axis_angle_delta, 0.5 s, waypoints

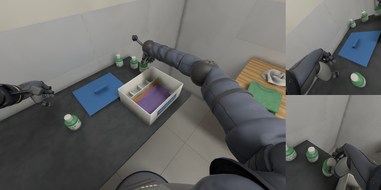R 811 -215 133, 32 27 -91, 68 -74 2, 24, tips 15 24 124, 21 64 126, 4 62 125, -13 57 122, -28 59 109. L 523 286 211, 14 -1 -99, -99 6 -14, 28, tips 15 -25 124, 21 -68 125, 4 -68 126, -12 -69 122, -28 -71 109. Base. Head -15 50. Camera 125 -20 606, 62 -17 -77, -26 -97 0

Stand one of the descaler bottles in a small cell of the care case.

right position: -0.4 0.0 5.7; rotation: 0.00 0.00 -1.00 15.8; gripper: 1.0; thumb: 0.1 2.0 -0.5; index: -0.1 -1.2 -0.4; middle: 0.1 -0.7 -0.3; ring: 0.0 0.0 0.0; little: 0.0 0.0 0.0
left position: 0.0 0.0 0.0; gripper: 2.9; thumb: 0.0 0.1 0.1; index: 0.0 0.0 0.0; ring: 0.0 0.0 0.0; little: 0.0 0.0 0.0
base: 0.0 0.0 0.0
